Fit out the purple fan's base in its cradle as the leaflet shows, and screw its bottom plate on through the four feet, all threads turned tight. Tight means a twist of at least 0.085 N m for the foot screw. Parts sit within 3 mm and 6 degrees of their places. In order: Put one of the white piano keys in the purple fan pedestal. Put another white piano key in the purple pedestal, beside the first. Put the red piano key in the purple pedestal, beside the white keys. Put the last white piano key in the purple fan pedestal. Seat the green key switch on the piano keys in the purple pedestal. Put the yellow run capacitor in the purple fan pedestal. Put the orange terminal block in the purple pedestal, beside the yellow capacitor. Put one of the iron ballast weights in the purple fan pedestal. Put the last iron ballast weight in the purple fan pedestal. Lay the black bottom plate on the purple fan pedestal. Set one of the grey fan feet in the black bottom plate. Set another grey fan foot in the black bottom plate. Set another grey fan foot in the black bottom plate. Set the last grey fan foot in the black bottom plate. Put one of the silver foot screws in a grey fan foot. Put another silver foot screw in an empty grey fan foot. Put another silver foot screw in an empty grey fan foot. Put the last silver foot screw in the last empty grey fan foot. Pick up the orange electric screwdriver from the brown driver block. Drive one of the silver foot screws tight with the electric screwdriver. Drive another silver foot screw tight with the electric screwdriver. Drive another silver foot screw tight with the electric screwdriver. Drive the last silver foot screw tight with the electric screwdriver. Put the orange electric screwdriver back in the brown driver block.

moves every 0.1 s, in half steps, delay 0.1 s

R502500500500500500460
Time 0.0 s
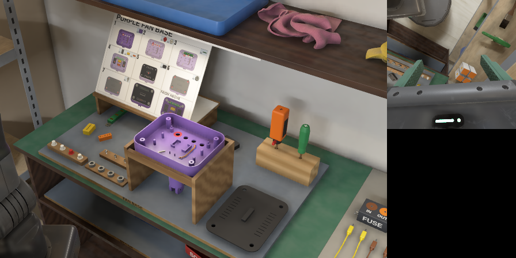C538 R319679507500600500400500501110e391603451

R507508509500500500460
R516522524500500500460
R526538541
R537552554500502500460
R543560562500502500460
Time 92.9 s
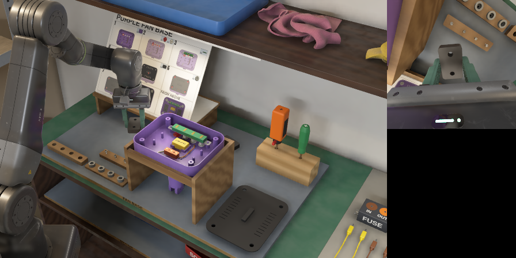C538 R448740573501600499400501504039e406623514

R528424452500536498500
R533438449500536498500
R539456443502536500500
R546472440502536500500
R550488438502534500500
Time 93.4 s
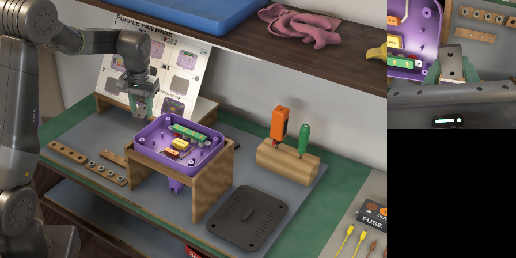C538 R457722560501600498407502537039e406614499

R547504442502528500500
R534520459502520500500
R518532478502510500500
R505536490500504500500
R498530496
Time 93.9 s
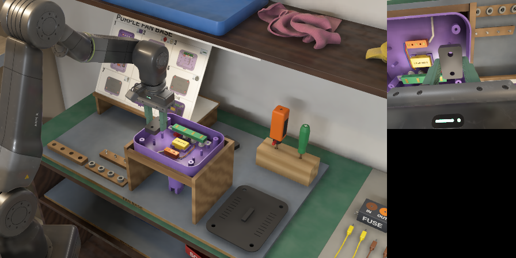C538 R468725547500600500418500557039e411614495

R498516500
hold
hold
R496496498
hold
hold
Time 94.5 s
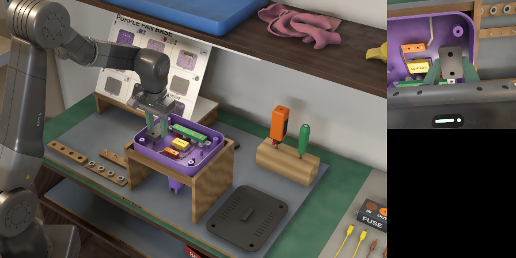C538 R468730547500600500418500557039e413615497

R498500498
R498502498
R498504496
R498506496
R498508498
R498508500
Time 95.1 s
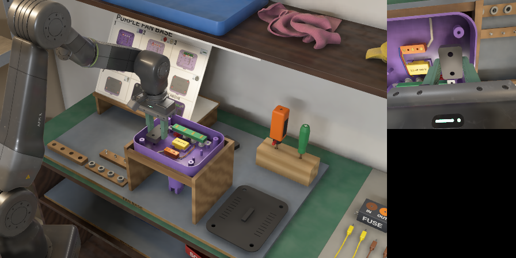C538 R468732547500600500418500557039e413616498

R498510498
R498510498
R496508498
R496506498
R498508498
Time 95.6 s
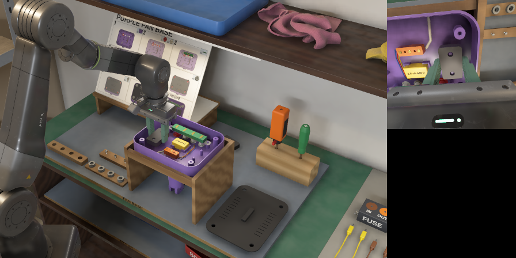C538 R468735547500600500418500557039e415617500

R498508498
hold
hold
R496500498500500500510
R496500498500500500507
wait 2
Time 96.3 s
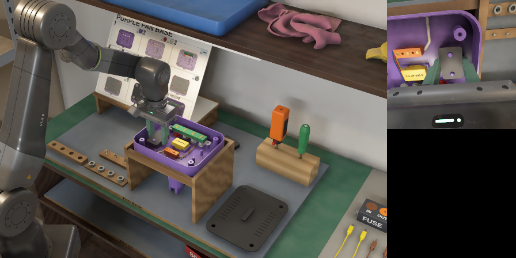C538 R468737547500600500418500557039e415617501

hold
R498498498
R498492498
R498474498
R498456498
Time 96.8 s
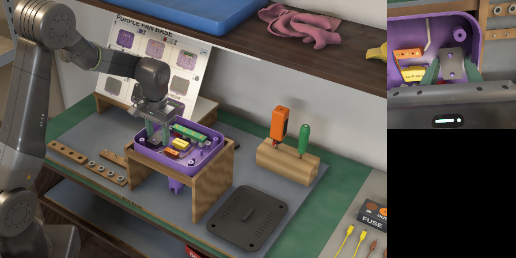C538 R468736547500600500418500557046e415617500

R498446498
R498452500
R498474498
R498490500
R498498500
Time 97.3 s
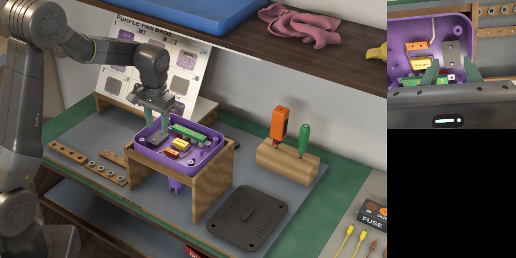C538 R468726547500600500418500557046e412614495

hold
R502496502500500500540
R511484513502496498540
R526476528504492496540
R544480550509486493533
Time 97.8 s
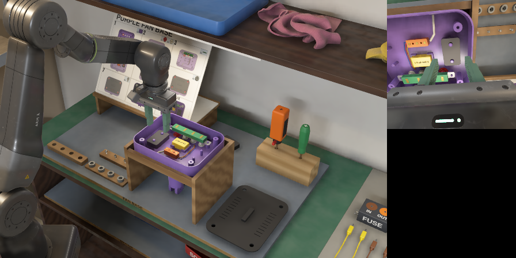C538 R469724548500600500417500556061e412614496

R560488568511480489500
R568494574513476485500
R566500570516472483500
R557504555516470481500
R548508543516470479500
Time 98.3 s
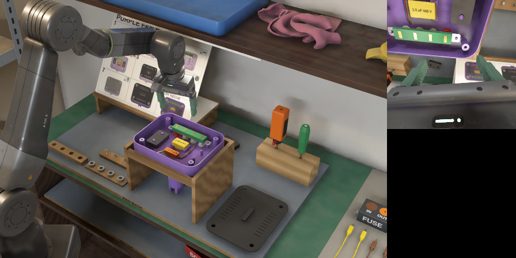C538 R485722566510599512408504539094e419620504

R539514534514470479500
R533520529512470479500
R530526525508470481500
R528532523504468482500
R528538523499466484500
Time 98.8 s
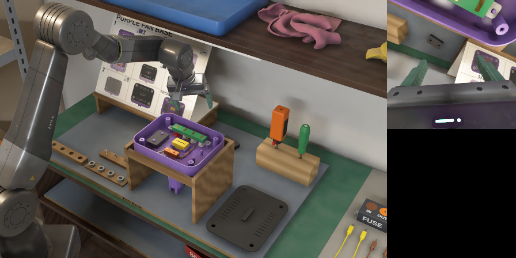C538 R496727576521594527403519513094e423624508

R528544521495466488500
R529548517493464491500
R531552515490464497500
R535552513488466503500
R537554513487466507500
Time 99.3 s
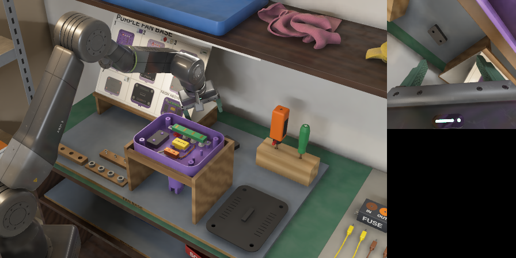C538 R505740582520593529406527479094e432635515

R539552510487468511500
R539552508489468515500
R541554508490468517500
R539556508490470517500
R536556505492474517500
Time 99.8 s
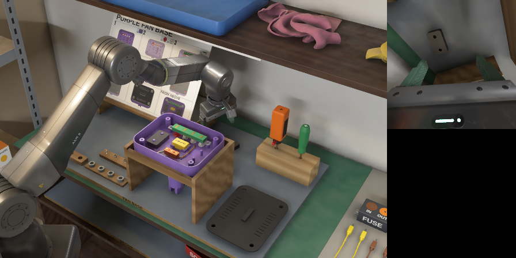C538 R516755585501598521416512448094e448656524

R530552507495478516500
R516546505497486510500
R504534504500494504500
R498514502
R498502498500500500500
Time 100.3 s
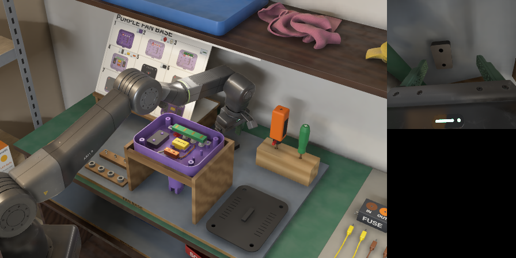C538 R523769587486598515425500434094e458681528

hold
hold
R496512502
R492528503
R492530503
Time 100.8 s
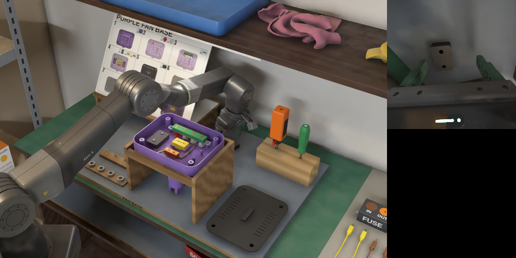C538 R523770587486598515425500434094e458682529

R494522503
R496512500
hold
hold
hold
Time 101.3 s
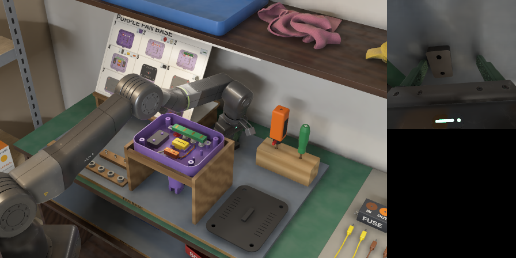C538 R522776588486598515425499434094e458685530

R498498500500500498460
R498498500500500498460
R498496498500500500460
R498496498502500500460
R498498498502500500460
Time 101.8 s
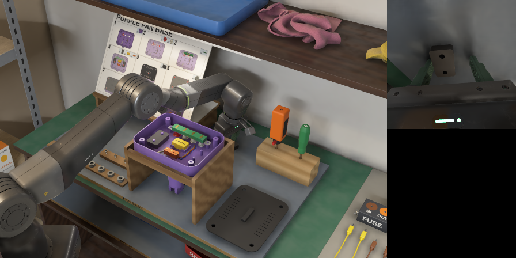C538 R522776588486598515425500434058e458685530

R498498498500500500500
R498498498
hold
hold
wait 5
R496494498
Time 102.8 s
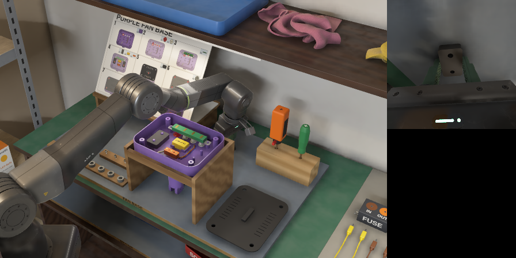C538 R522776588486598515425500434039e458685530

R494476497500500498500
R492452495502502496500
R479428488503510490500
R464414481505516484500
R454406476508522479500
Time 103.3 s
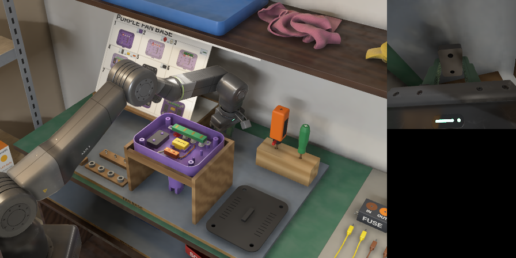C538 R519766586492598518422505438039e455673528

R450408473508526479500
R452412472510528479500
R457416468512528481500
R467422465511530487500
R477428466513532491500
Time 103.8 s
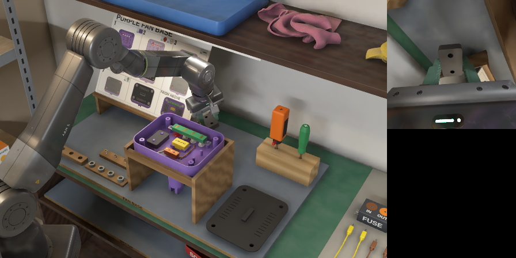C538 R507742579517595526412526461039e436639517

R489436467512534495500
R497442464512536501500
R505450462509536507500
R511456463507534511500
R512460461507534513500
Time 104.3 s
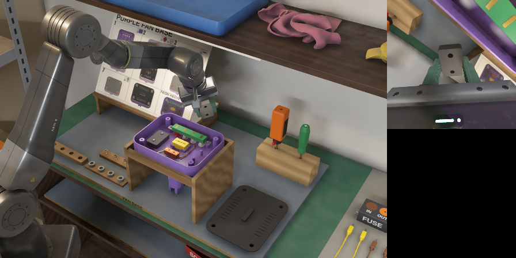C538 R506727570526592528404528495039e427625506

R508464457505534514500
R500468452503532516500
R497472445501532516500
R490478433501534516500
R481486422501534516500
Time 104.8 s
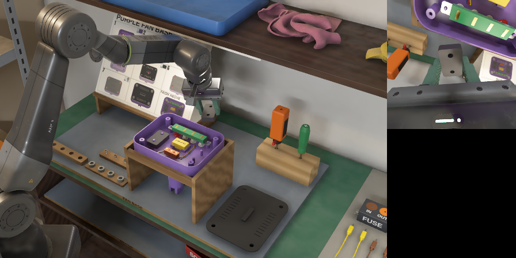C538 R507719557520595524404514526039e426621498

R472494409499532516500
R469502401499532516500
R469512405499528512500
R469522417499522510500
R477530444499514506500
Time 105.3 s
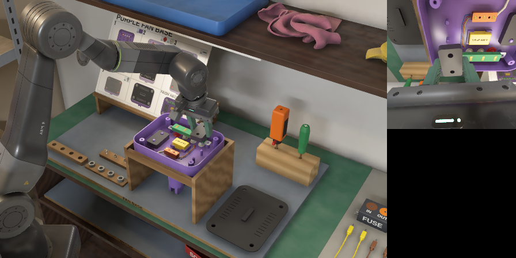C538 R500720532513597519415502553039e422614487

R487534469500508504500
R493534487
R498530498
R498518500
hold
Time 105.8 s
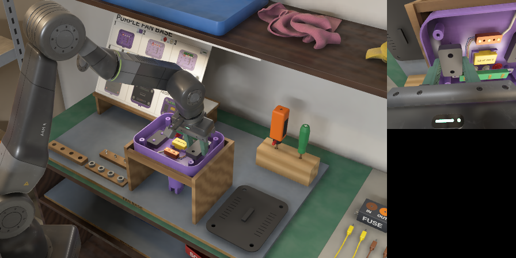C538 R498730526511598518418499557039e424615486

hold
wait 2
R498500500
R498504500
R496506500
R496508500
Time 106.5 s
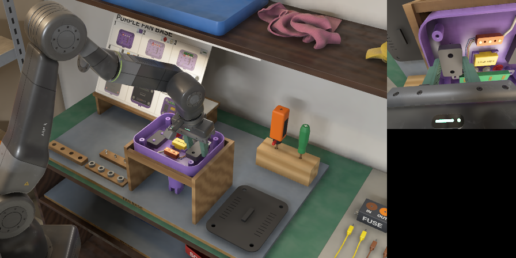C538 R498731527512598518418499557039e424615486

R498508500
R498496498
hold
hold
R498498500
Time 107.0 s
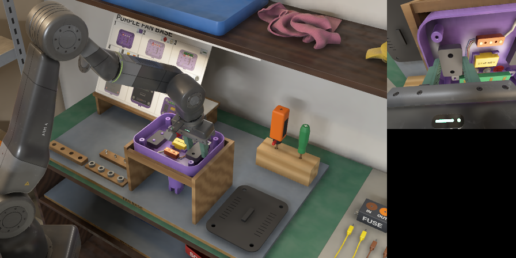C538 R498731527512598518418499557039e425615487

hold
hold
hold
R498498500498500500500
hold
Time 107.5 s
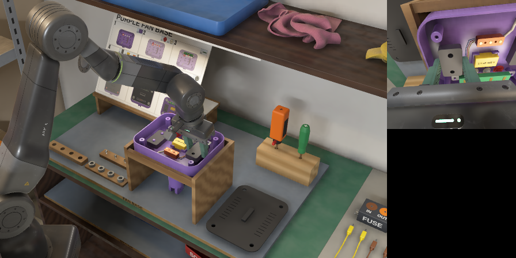C538 R498731527512598518418499557039e425615487

R496498500
R494498497
hold
R494498495
R496498496
R497498494
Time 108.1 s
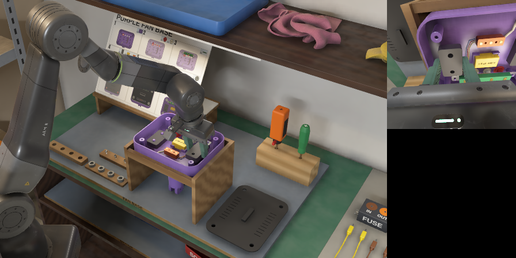C538 R498732527512598517418500557039e425615487

R499498494
R500498496
R500498498
R498496500
R498496502
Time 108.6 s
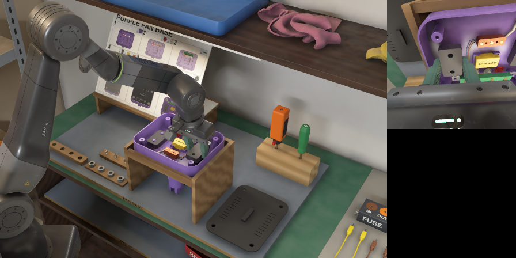C538 R498732527511598517418500557039e425616487

R496496502
R496500500
R496504496
hold
hold
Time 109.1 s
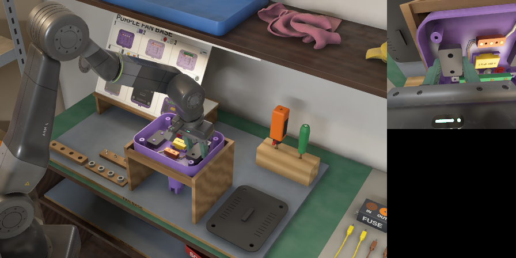C538 R498732527512598517418500557039e425616487

hold
R496500498
R496504498
R498508498
R498508498
R496508498
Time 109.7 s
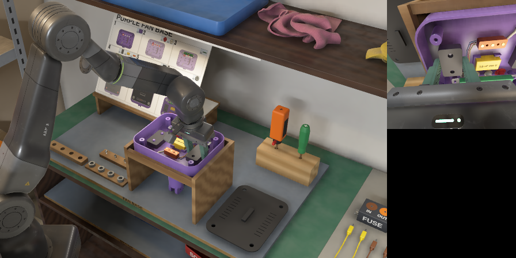C538 R498734527512598517418500557039e426616488

R496508498
R496506498
hold
hold
R498500498500498500510
R498500498500498500507
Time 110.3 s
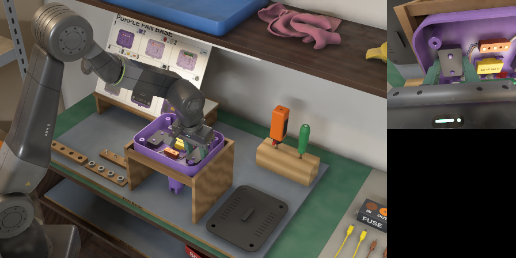C538 R498736527512598517418500557039e427617488

R498500498500500500500
hold
R498494500
R496470500
R498448500
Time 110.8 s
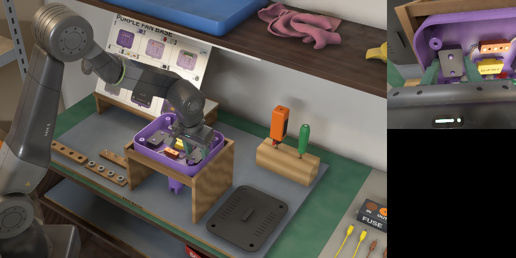C538 R498736526512598517418500557046e427617488

R500440498
R507446493
R524460480498500502500
R545476466495500506500
R567498452493500507500
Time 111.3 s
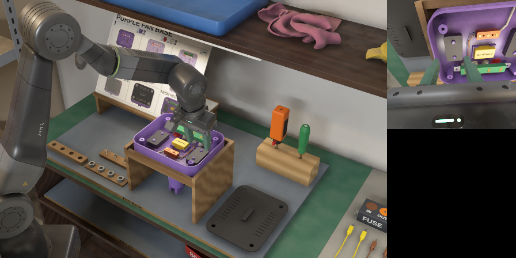C538 R500723525511598516418500557046e423614484

R576518443491500507500
R573544444491500505500
R565566452491500505500
R554582459489500505500
R545592466490500503500
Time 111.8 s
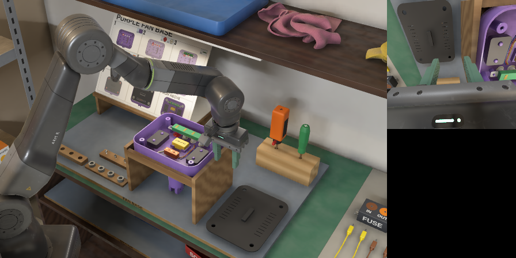C538 R519731511504599509418498557046e440623485

R541594470492500503500
R539594469494500503500
R533588473494500501500
R524580480494500501500
R513562489
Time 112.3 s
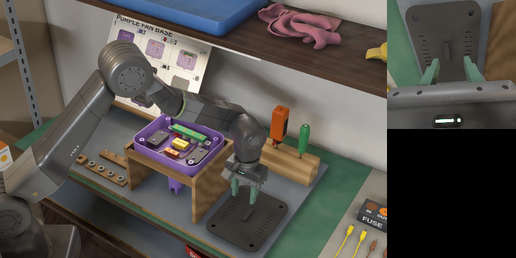C538 R531756503500600502418499557046e459640488

R504542496
R498518498
hold
R498498500
hold
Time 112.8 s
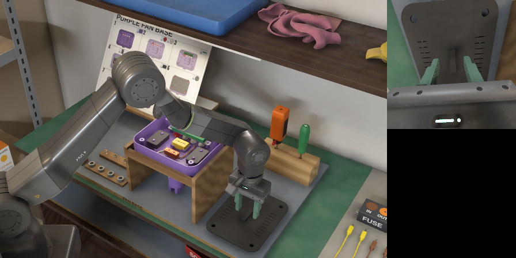C538 R533767501500600500418500557046e464647489

hold
R498500500500500500482
R496512500
R494524499500502498500
R496526500
R498518500
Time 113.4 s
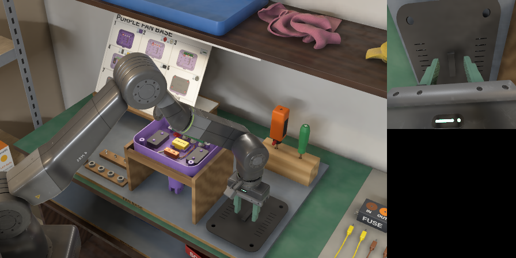C538 R532770501500600500418500557038e465648490

R498510500
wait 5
R498498500500500500472
hold
hold
hold
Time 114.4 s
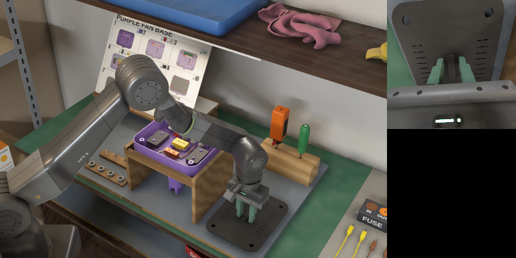C538 R532772501500600500418500557028e466649491

hold
hold
R498488498
R498468498
R497444492502504502500
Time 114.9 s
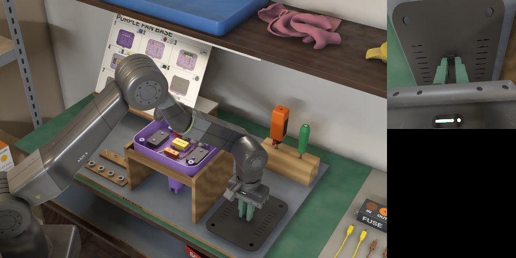C538 R532771501500600500418500557013e465649490

R495422484502508502500
R492410473504514504500
R489404467503520506500
R487406465505526507500
R482408472505532507500
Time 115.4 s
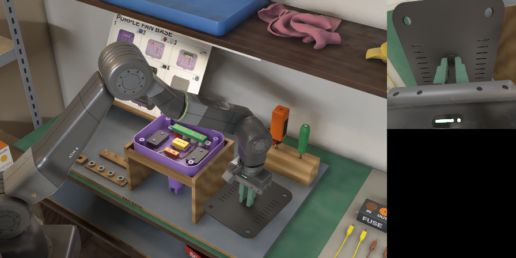C538 R531749495497600503426496567013e458637484

R480412482503534508500
R476422496503534508500
R475434508501534506500
R472444520501534506500
R469456531501536506500
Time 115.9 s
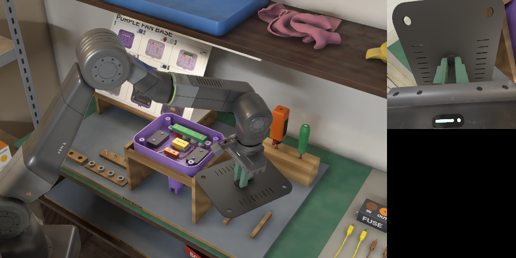C538 R525728493493599508452489587013e448627478

R466466539500536504500
R462476545500534504500
R459482551500534502500
R457490554498536502500
R455494558498536502500
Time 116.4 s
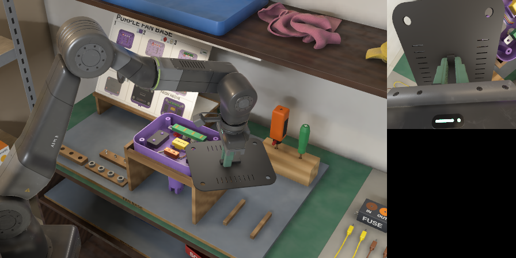C538 R515721505492599510484489598013e440621480

R450498560498534502500
R450500560498534502500
R448500560498534500500
R446500559496536500500
R443498557494536499500
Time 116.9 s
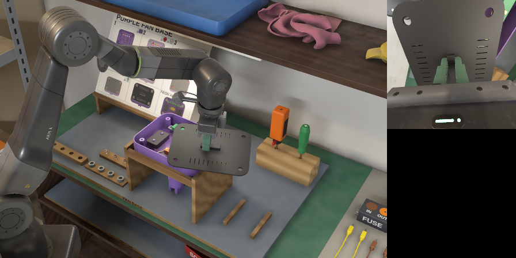C538 R502721522495599509518492598013e431618485

R443498553492534499500
R441496549492534497500
R441496547492532497500
R446500539492528497500
R457504530494524497500
